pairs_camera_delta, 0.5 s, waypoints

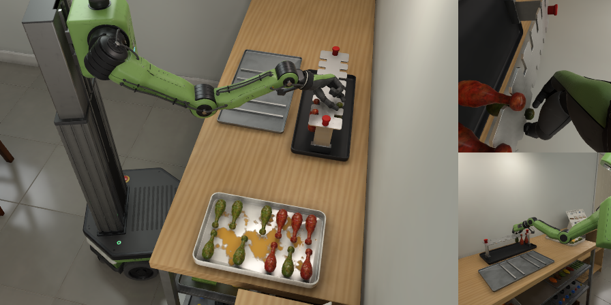R 371 -168 1563, 67 73 10, 60 -62 51, 19, tips 15 23 124, 15 70 125, 6 44 73, -10 40 66. Base. Camera 1200, -1 -67 -74

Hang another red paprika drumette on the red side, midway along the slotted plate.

position x=-3 y=-6 z=-42 rotation rx=+1.5 ry=+0.6 rz=+3.4 grip=-6 thumb thumb_x=+0 thumb_y=+2 thumb_z=+0 index index_x=+0 index_y=-4 index_z=-1 middle middle_x=+0 middle_y=+0 middle_z=+1 ring ring_x=+0 ring_y=+0 ring_z=+0 | base forward=+0 left=+0 turn_left=+0.0
